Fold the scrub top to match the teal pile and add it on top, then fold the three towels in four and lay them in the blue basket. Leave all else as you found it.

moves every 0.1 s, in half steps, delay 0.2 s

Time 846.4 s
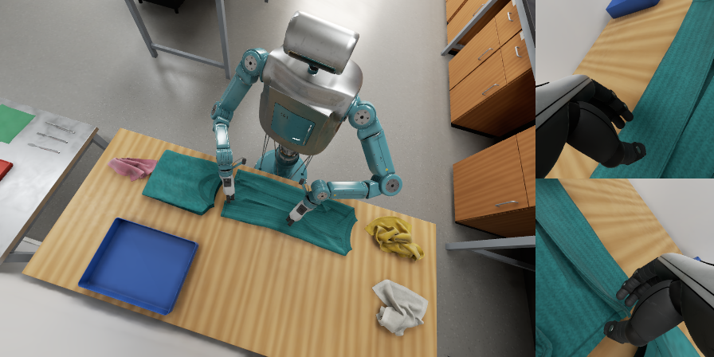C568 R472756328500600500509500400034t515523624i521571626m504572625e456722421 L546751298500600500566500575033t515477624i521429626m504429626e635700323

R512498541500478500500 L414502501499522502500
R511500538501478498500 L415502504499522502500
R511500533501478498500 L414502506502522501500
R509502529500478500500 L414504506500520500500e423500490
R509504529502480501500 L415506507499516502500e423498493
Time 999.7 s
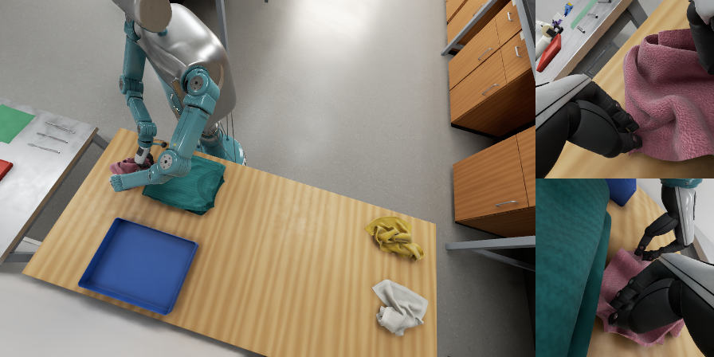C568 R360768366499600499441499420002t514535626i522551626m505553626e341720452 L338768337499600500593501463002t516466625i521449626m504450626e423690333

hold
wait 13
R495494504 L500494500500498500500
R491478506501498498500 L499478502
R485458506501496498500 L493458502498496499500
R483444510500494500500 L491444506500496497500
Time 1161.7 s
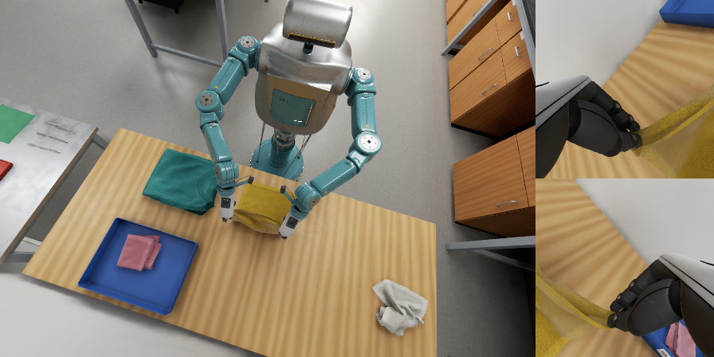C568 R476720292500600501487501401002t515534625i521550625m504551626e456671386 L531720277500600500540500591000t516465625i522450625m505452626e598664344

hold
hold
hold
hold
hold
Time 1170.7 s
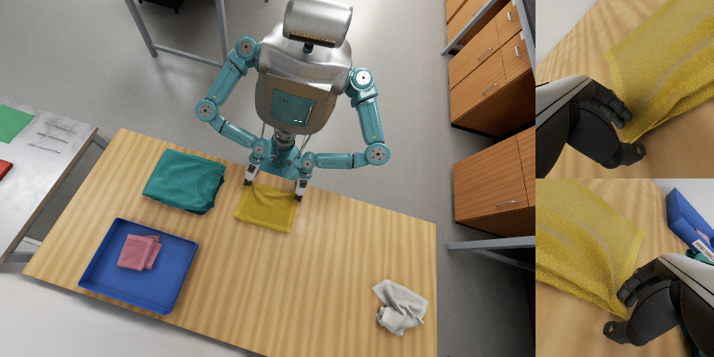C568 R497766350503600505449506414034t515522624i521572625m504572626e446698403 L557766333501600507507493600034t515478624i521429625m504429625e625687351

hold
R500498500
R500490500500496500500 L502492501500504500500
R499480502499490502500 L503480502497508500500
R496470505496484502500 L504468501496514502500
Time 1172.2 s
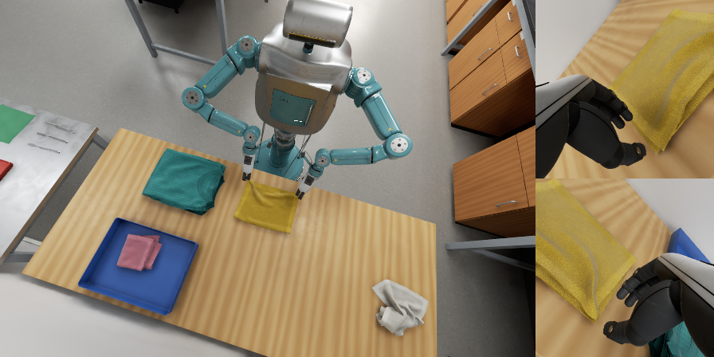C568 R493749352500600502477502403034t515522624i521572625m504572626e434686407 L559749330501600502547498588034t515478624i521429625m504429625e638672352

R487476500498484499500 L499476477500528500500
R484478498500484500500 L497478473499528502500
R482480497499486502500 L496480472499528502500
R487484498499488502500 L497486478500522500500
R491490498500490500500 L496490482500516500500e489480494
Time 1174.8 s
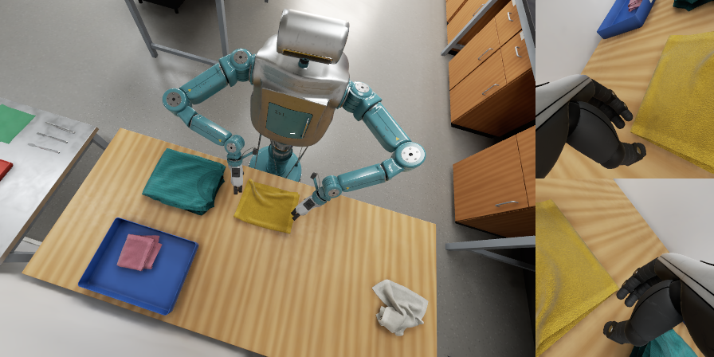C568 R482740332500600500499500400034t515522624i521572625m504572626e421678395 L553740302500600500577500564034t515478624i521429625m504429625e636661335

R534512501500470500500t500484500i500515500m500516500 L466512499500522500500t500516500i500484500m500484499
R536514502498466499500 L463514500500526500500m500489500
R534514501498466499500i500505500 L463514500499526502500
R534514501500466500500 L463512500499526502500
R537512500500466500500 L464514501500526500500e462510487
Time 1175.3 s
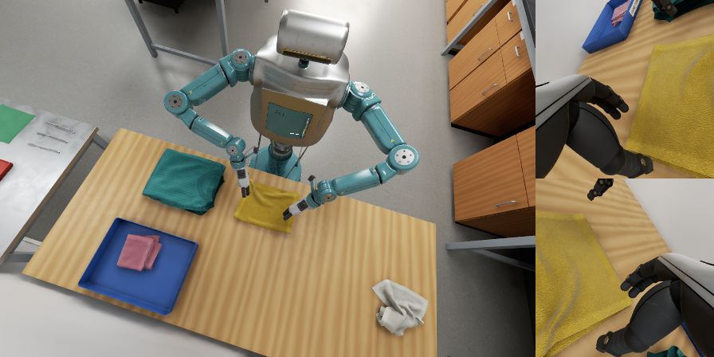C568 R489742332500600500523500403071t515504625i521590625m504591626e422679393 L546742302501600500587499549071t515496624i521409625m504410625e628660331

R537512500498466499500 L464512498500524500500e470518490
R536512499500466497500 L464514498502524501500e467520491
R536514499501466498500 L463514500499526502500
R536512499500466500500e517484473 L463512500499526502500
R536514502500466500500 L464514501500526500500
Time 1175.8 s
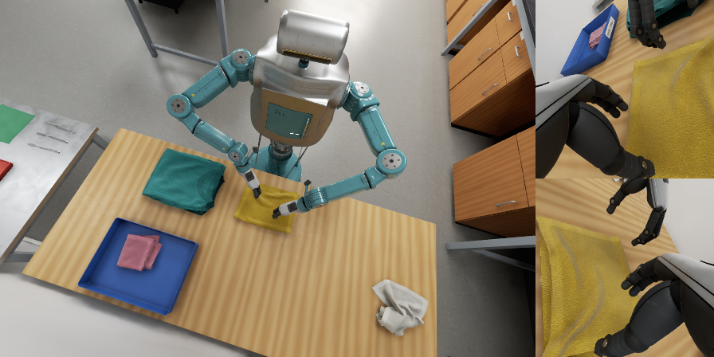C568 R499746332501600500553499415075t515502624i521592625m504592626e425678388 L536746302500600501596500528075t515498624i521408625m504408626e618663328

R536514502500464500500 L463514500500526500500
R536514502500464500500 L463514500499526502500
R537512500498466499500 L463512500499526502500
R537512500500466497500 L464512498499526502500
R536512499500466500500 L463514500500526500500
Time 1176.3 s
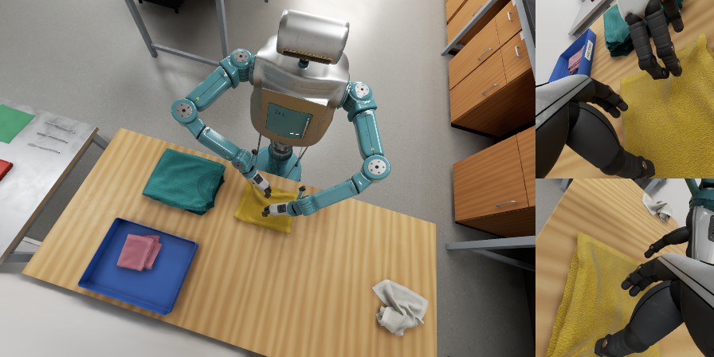C568 R509750332500600500578499437075t515502624i521592625m504592626e432675380 L525750302499600500600501503075t515498624i521408625m504408626e609673327

R536514499500466500500 L463514500500526500500
R534514501500468500500 L464512501499524502500
R527510500500474500500e528508483 L470510500499520502500
R520506500498480499500e518508489 L480508500500514500500
R512504501 L490504500
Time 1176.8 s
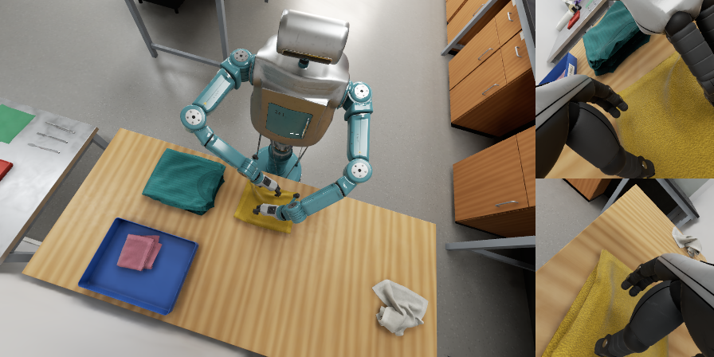C568 R519753332501600500593499464075t515502624i521592625m504592626e441674373 L515753302498600501598502479075t515498624i521408625m504408626e597682328

R503502502500496500500
hold
R500500500
L500502500
R500506500 L500508500
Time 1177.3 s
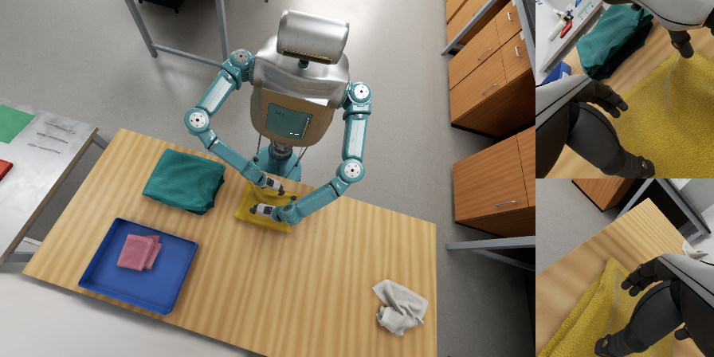C568 R522754332501600499596498473075t515502624i521592625m504592626e443675371 L513754302499600501596502473075t515498624i521408625m504408626e592683328

R500514500 L500514500
R500524500 L500522500
R500530500 L500528500
R500532500 L500532500
R498530499 L500532500
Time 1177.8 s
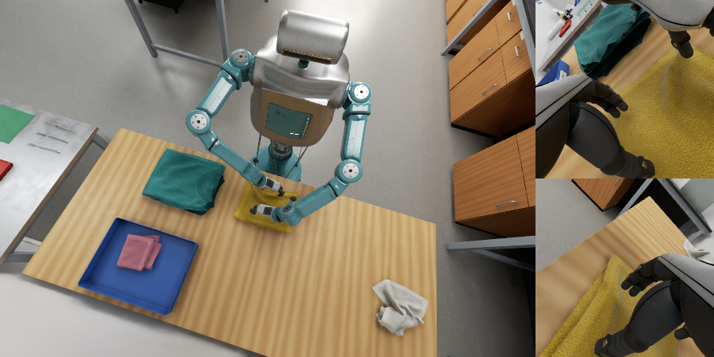C568 R522758332502600500596498473075t515502624i521592625m504592626e444677371 L513758302499600501596502473075t515498624i521408625m504408626e591685329

R500530500 L500532500e484512508
R500530500 L500530500
R500526500 L500524500
R500518500 L500518500
R500508500 L500510500
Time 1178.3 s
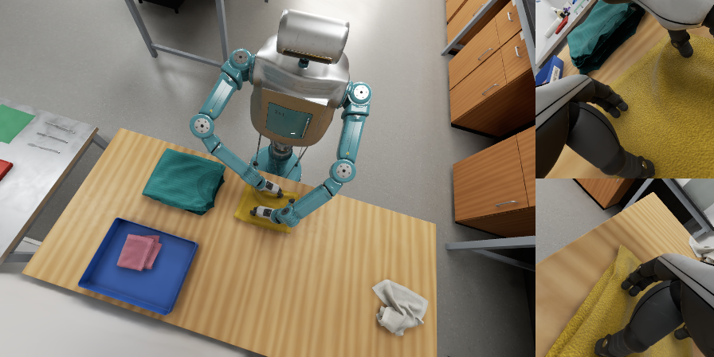C568 R522766332502600500596498473075t515502624i521592625m504592626e446683372 L513766302499600501596502473075t515498624i521408625m504408626e587690331

hold
hold
Rt500505500i500494500m500495500 Lt500493500i500507500m500505499
Rt500511500i500489500m500489500 Lt500487500i500512500m500511500
Rt500512500i500488500m500488500 Lt500487500i500513500m500512500
Rt500511500i500488500m500488500 Lt500487500i500513500m500512500
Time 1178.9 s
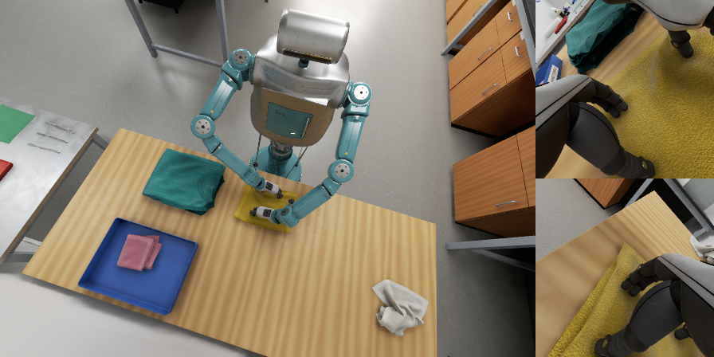C568 R522768332502600499596498473074t515502624i521591625m504592626e446685372 L513768302498600501596502473074t515498624i521409625m504408625e586691332

Rt500510500i500488500m500488500 Lt500489500i500512500m500512500
Rt500510500i500488500m500487500 Lt500490500i500512500m500512500
Rt500510500i500488500m500487500 Lt500491500i500512500m500512500
Rt500510500i500487500m500487500 Lt500490500i500512500m500512500
Rt500511500i500487500m500487500 Lt500490500i500512500m500512500
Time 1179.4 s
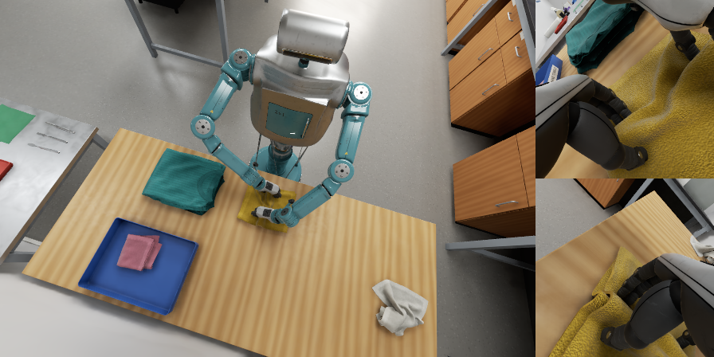C568 R522768332502600499596498473042t515516625i521573626m504573626e446685372 L512768302498600501596502473039t515481624i521428625m504427625e586691332

Rt500511500i500494500m500493500 Lt500489500i500506500m500507500
Rt500512499i500495499m500494499 Lt500489500i500506500m500506500
Rt501503499i500496499 Lt500497499i500504499m500502499
Rt501507498i499492498m500494498 Lt501492498i500508498m500505499
Rt502510497i499490498m501493498 Lt501488496i499511497m501507498
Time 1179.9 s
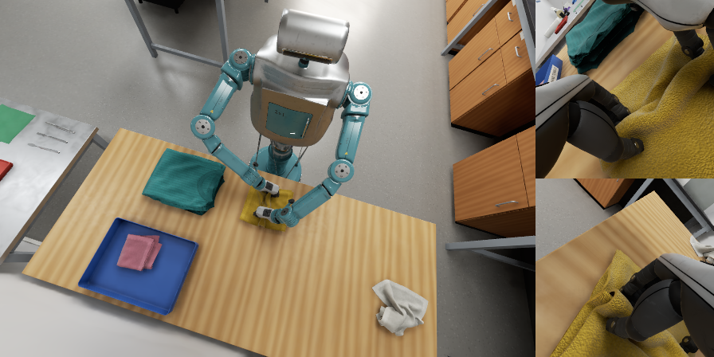C568 R522768332502600499596498473015t514529625i521559626m504559626e446685372 L513768302498600501596502473016t515471625i521440626m504440626e586691332

Lt501487496
hold
Rt502511497i500493497m500496498 Lt501488497
Rm500496498
hold
Li500507498
Ri499493498
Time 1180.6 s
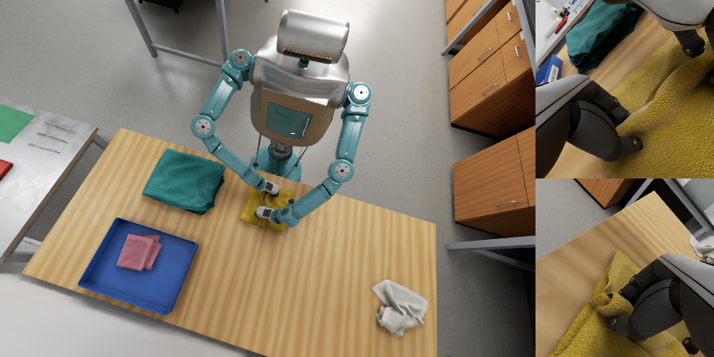C568 R522768332502600499596498473008t515531624i521553625m504555625e446685372 L513768302498600501596502473009t515469625i521446626m505445625e586691332

R500502500 Lt501489497
hold
Lt500490498i500506498
Rm500496499
Lt500491498i499505498
Ri500494498 Li499505498
Rt501510498 Lt500492498m500503500
Li500504499
Rt501509498i499495498 Lt500493499
hold
Rt501507498i499496499 Lt500494499
Ri500496499m500497499
Rt501506499
hold
Rt501506499i500497499
Lt500495499
Rt501505499 Li500503499
Ri500498499
hold
Rt501504499m500498499
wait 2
R500496500t501506499i499497499 L501496498
R500488500i499496499m500497499 L500488500
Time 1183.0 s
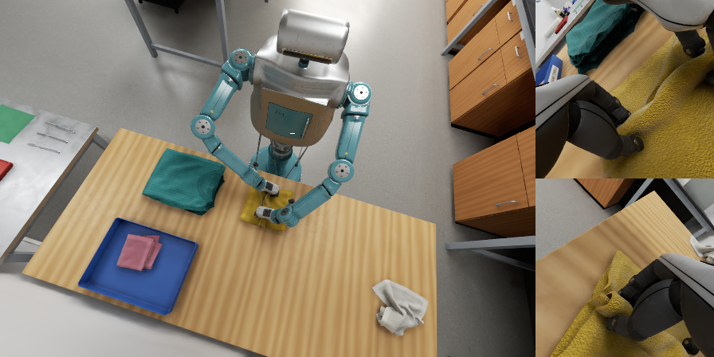C568 R522768332502600499596498473009t515529625i522553626m504554626e446685372 L512767302498600501596502473009t515470626i522446626m505445626e586691332

R500476500t501507499 L502478501
R502468501e495470494 L502470501498502499500
R502466501500500503500t501506499e496468492 L500466500
R502466501e496472495 L498466499
R500464500i500497499 L500466500501500498500
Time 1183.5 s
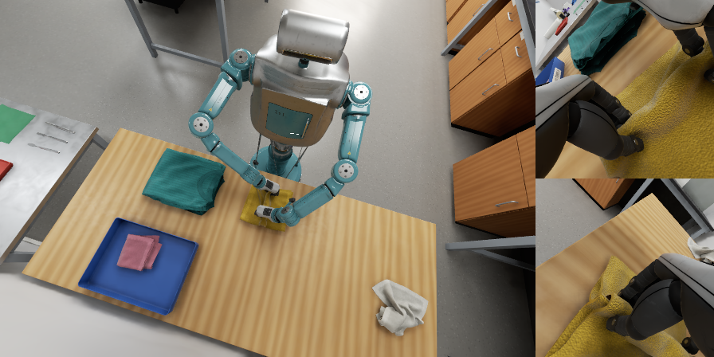C568 R522762332501600499596499473009t514529625i521553626m504554626e445681371 L513762302499600500596501473009t515470626i522446626m505445626e588688331

R500466500t501505499 L500464500
R499466502 L500466500
R497466500 L497466500
R496466502 L494466501
R493468502 L494468501
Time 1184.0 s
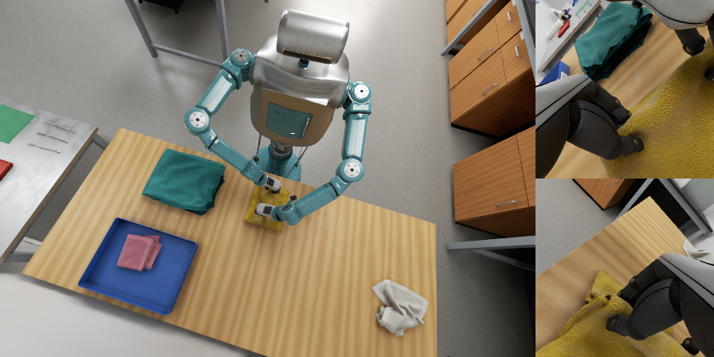C568 R522753332500600500596500473009t515529625i521553626m504553626e443675371 L513753302500600500596500473009t515470626i522446626m505445626e591683328

R490468503 L493468502
R490468503 L490468503e499474494
R488468503e489474504 L488468503
R485470504502500501500 L488470503
R484472505 L485472504
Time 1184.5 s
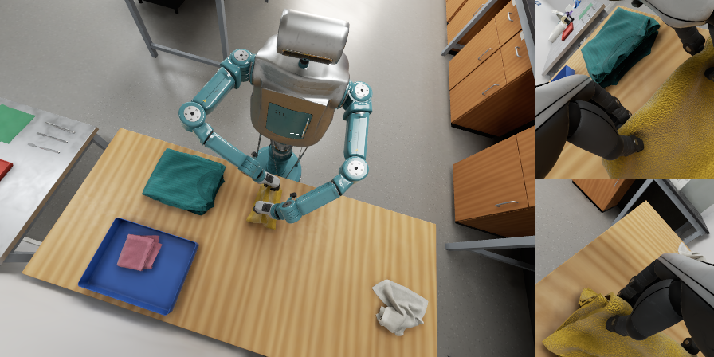C568 R520744333500600500596500473009t515529625i521553626m504553626e440669372 L510744302500600500596500473009t515470626i522446626m505445626e592677327

R481474506502500501500 L481474506500500503500
R478478506502500504500 L477476508
R478482506 L475480507502500504500
R479486505500500503500 L478486506
R484490505500500503500 L485492504500500503500
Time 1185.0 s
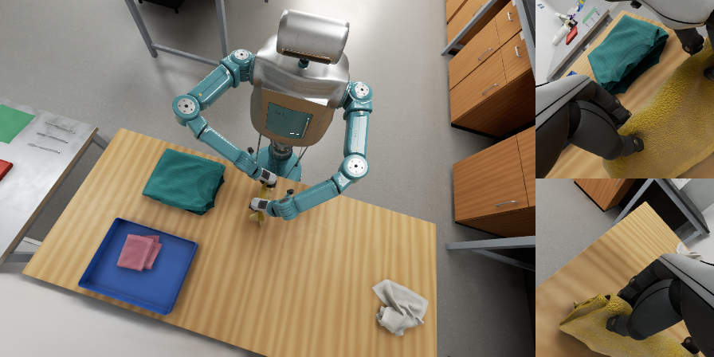C568 R514737334498600501596502473009t515529625i521553626m504553626e436664375 L505737304498600500596502472009t515470626i522446626m505445626e590673327

L492494501
hold
R500500500 L500500500
hold
hold
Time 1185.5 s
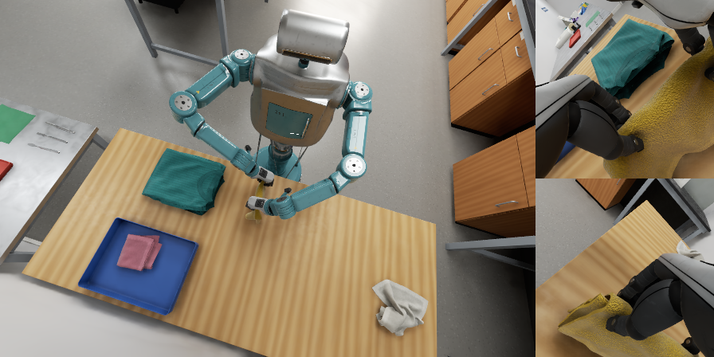C568 R511735335497600501596503473009t515529625i521553626m504553626e434662377 L503735304497600501596504473009t515470626i522446626m505445626e588673327

hold
hold
R499500502
hold
hold
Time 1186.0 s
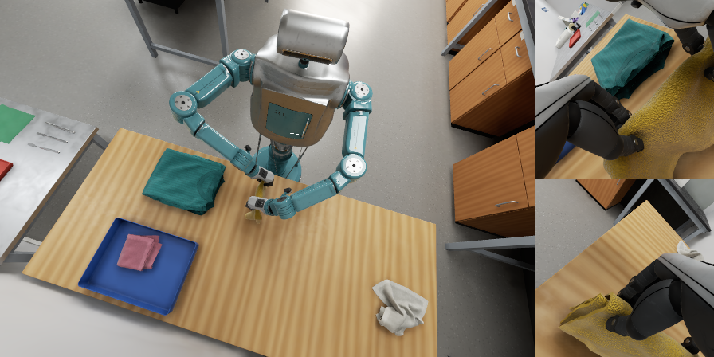C568 R511735335497600501596503473009t515529625i521553626m504553626e434662377 L503735304497600501596504473009t515470626i522446626m505445626e588673327

hold
hold
hold
hold
hold
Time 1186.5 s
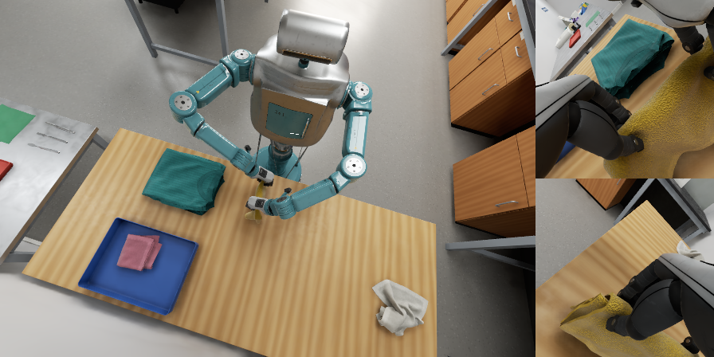C568 R511735335497600501596503473009t515529625i521553626m504553626e433662377 L503735304497600501596504473009t515470626i522446626m505445626e588673327

hold
hold
hold
hold
hold
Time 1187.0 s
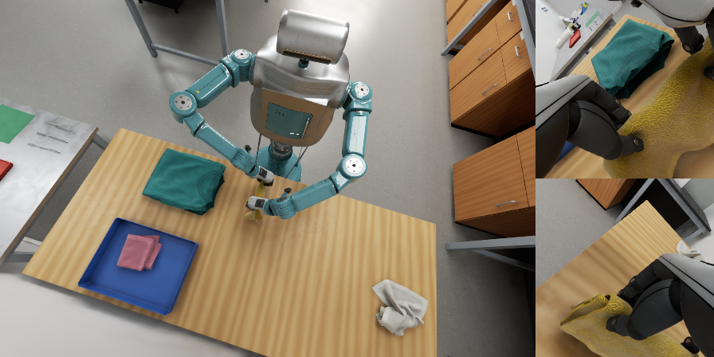C568 R511735335497600501596503473009t515529625i521553626m504553626e433662377 L503735304497600501596504473009t515470626i522446626m505445626e588673327

hold
hold
R504504498 L503504500
R510510497500500503500 L508510499500500503500
R515516496 L515514496
R518518496502500504500 L519518494502500504500
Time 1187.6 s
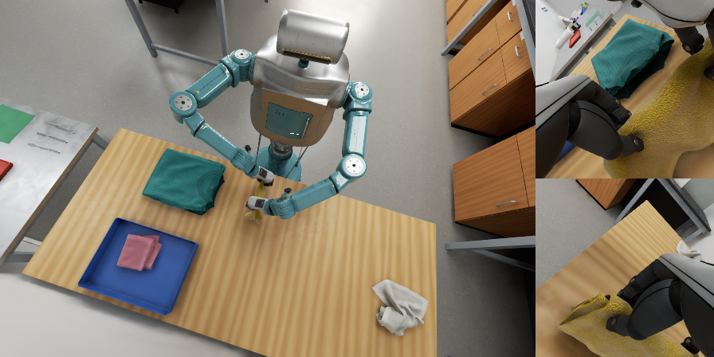C568 R511735335497600501596503473009t515529625i521553626m504553626e434663377 L503735304497600501596504473009t515470626i522446626m505445626e588673327

R519516494501500506500 L522518494502500504500
R522514494 L523516492502500504500
R525514493500500503500 L525514493501500506500
R525514493501500506500 L525514493
R526512492501500506500e533494479 L526512492500500503500
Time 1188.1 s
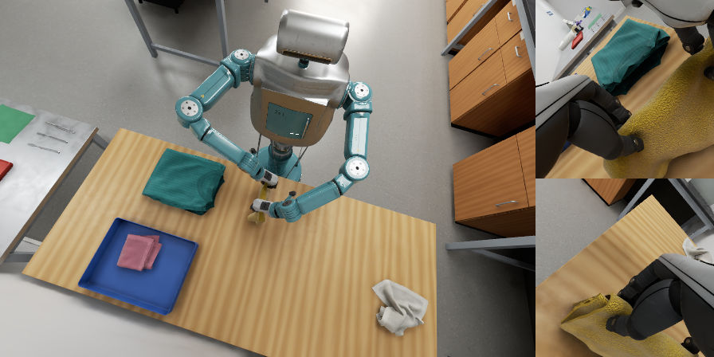C568 R516740334493600502596507473009t515529625i521553626m504553626e439664372 L508740303493600502596507473009t515470626i522446626m505445626e593677327

R526510492501500506500 L525510493502500504500
R526508492501500506500 L528510493501500506500
R526508495502500504500 L526508492501500506500e524506501
R528506493502500504500 L528508493502500504500e522506501
R526504492 L525506493502500504500e520508503
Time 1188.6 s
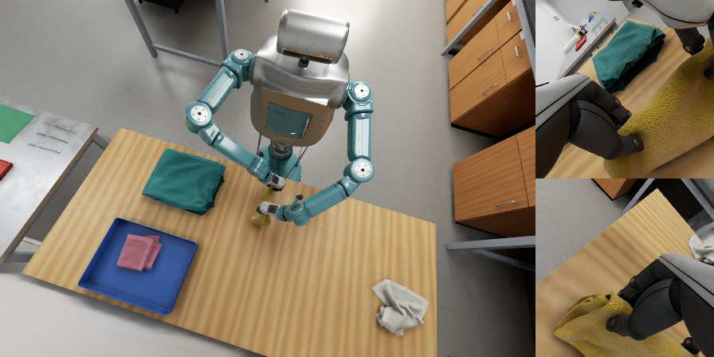C568 R523743332488599503596512473009t515529625i521553626m504553626e448664367 L514743301489599503596512473009t515470626i522446626m505445626e600680327

R522502494500502503500 L522504494502500504500e518506503
R515502496 L515500496
R507502498499500502500 L507500498
hold
L500500500
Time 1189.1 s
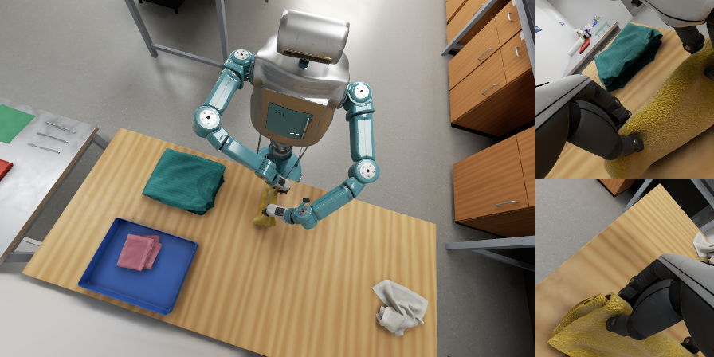C568 R529744330486599504595515473009t515529625i521553626m504553626e455664364 L520744299485599504595515473009t515470626i522446626m505445626e605682328

hold
hold
R506502499500500503500 L504504498500500503500
R511506498502500504500 L511508496
R518512496502500504500 L519512494501500506500
R522516494501500506500 L522516494502500507500
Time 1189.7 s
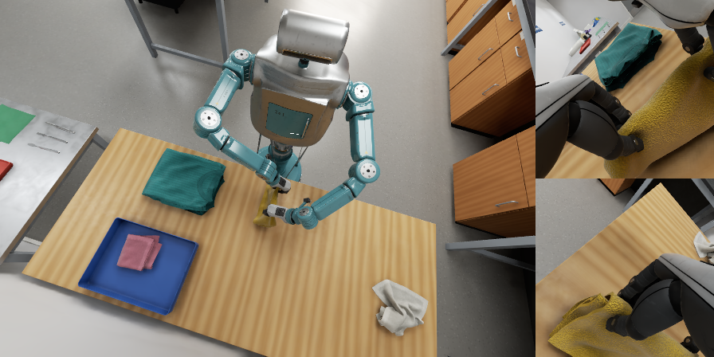C568 R530744330485599504595516473009t515529625i521553626m504553626e456665363 L521745299485599504595516473009t515470626i522446626m505445626e605682328

R523518492502500507500m500498500 L525518493502500507500
R523520492502500507500 L525518493502500507500
R525520493500500507500 L522520494502500507500
R524520495500500507500 L522520494501500506500
R522518494502500507500 L522520494501500506500
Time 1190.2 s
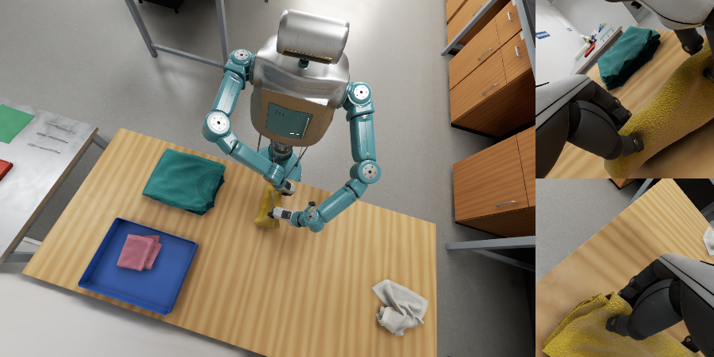C568 R535749328479598506594522473009t515529625i521553626m504553626e464667361 L527749298479598506594522474009t515470626i522446626m505445626e609687330

R522518494502500507500 L522520494501500506500
R522520494501500506500e531530498 L522522494502500507500
R521522495501500506500e526540502 L521520495502500507500
R519522494501500506500e526540505 L519522494501500506500
R519522494501500506500e529536504 L519522494501500506500
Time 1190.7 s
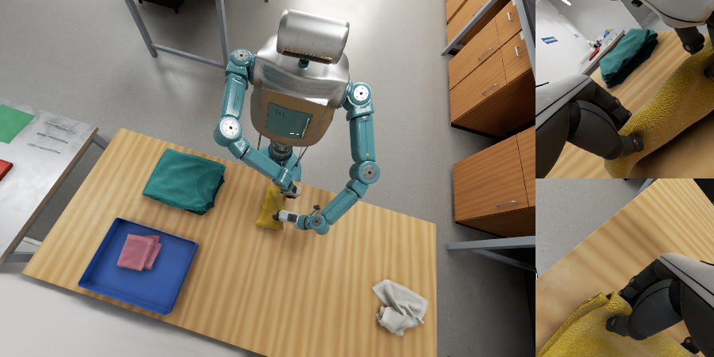C568 R541754327473596508592528474009t515529625i521553626m504553626e474672360 L532754296473596508592528474009t515470626i522446626m505445626e611692332

R519522494501500506500e531536505 L519522494501500506500
R519522494501500506500e531534508 L519522494502500504500
R516516495e527528507 L515518496502500504500
R511512498500500503500e518520506 L510512497
R506508499 L506506499
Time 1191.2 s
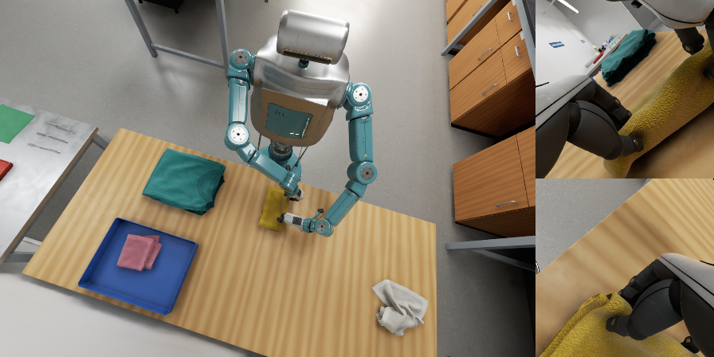C568 R546760325468594509591533474009t515529625i521553626m504553626e482683361 L537760294468594509591533474009t515470626i522446626m505445626e611696334

hold
L500500500
hold
hold
hold
B496501500
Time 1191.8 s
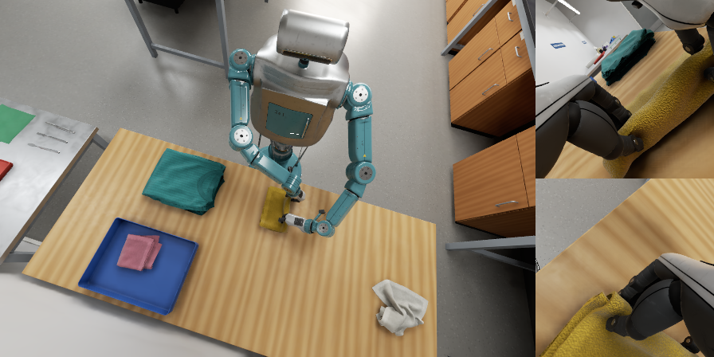C568 R547762325467594510590534474009t515529625i521553626m504553626e484686362 L539762294467594509591534475009t515470626i522446626m505445626e610697335

B485505500
B470510500
L504496505499500502500 B458514500
B452516500
B453516500
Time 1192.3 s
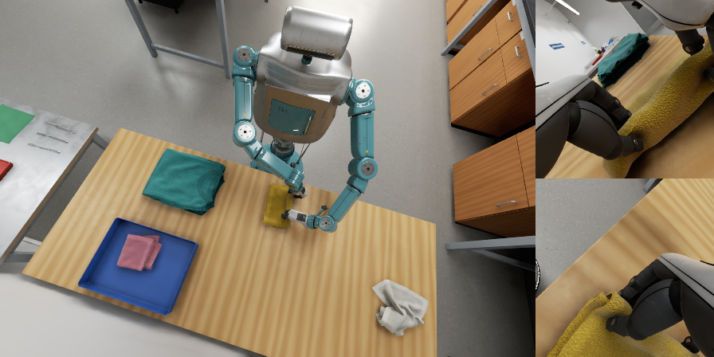C568 R553762333467594510590534474009t515529625i521553626m504553626e488686368 L544762302468594510591534475009t515470626i522446626m505445626e614697340

L500502497 B460513499
L500502497 B472509499
B487504500
hold
hold
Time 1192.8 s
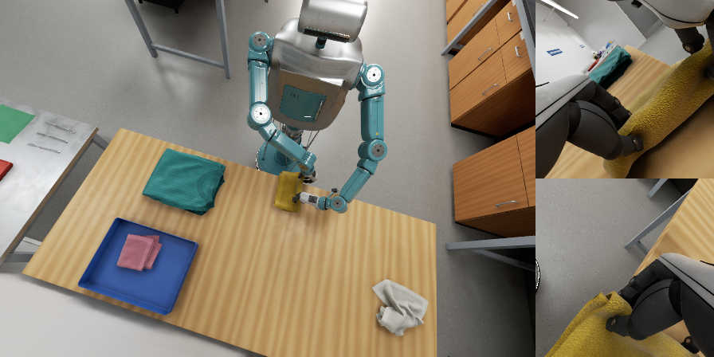C568 R566762352467594509590534474009t515529625i521553626m504553626e502685388 L557761321467594509590534474009t515470626i522446626m505445626e628697361

hold
hold
hold
R500500500
hold
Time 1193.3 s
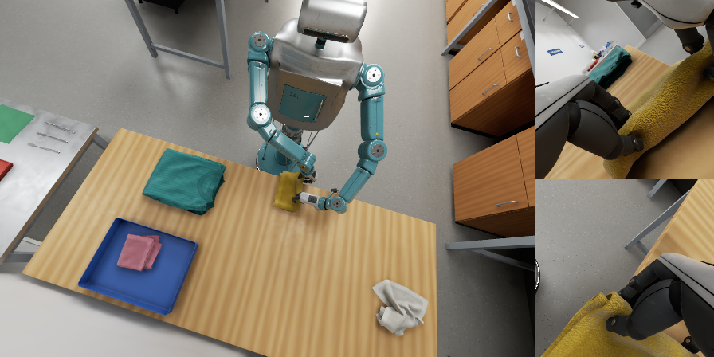C568 R565762351467594509590534474009t515529625i521553626m504553626e502685388 L557762320467594509590534474009t515470626i522446626m505445626e628697361

hold
hold
R504502498500500497500 L504502498500500497500
R507506498e502514504 L507506498
R508508499498500496500e502520507 L510506497498500496500
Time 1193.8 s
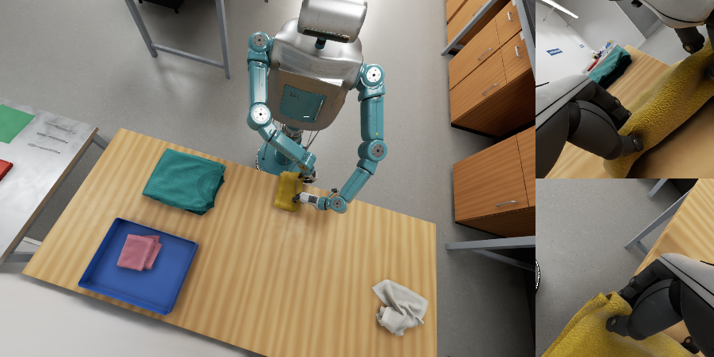C568 R565762351467594509590534474009t515529625i521553626m504553626e502685388 L557762320467594509590534474009t515470626i522446626m505445626e628697361

R508506499e502518507 L508506499498500496500
R506502499e502508504 L506502499500500497500
hold
hold
hold
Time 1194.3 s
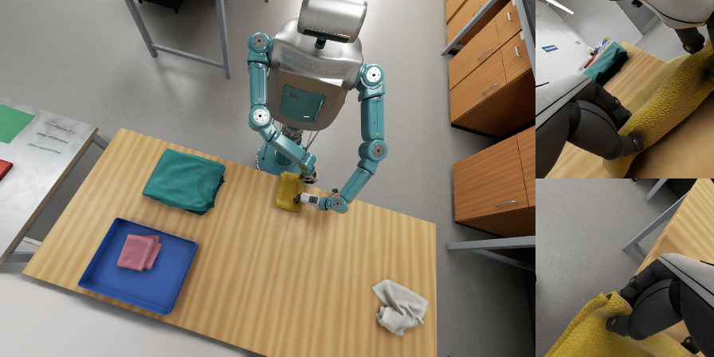C568 R567763351470595509591531474009t515529625i521553626m504553626e503689389 L558763320470595508591531474009t515470626i522446626m505445626e628697361

R500500500500500497500
R501500498t500504499i500501500m500501499 Lt500497499i499500500m499499500
R501500498t500500499i500508500m500509499e501512506 L501500498500500497500t500501499i500493500m499493500
R503500500t500497499i500512499m500511499e500516507 L503500500t500504499i500486500m500489499
R503500500500500497500t500496499i500513499m500512499e498514506 L503500500500500497500t500505499i500485500m500488499
Rt501496500i500511500m500509500e498512506 L503500500i500491499
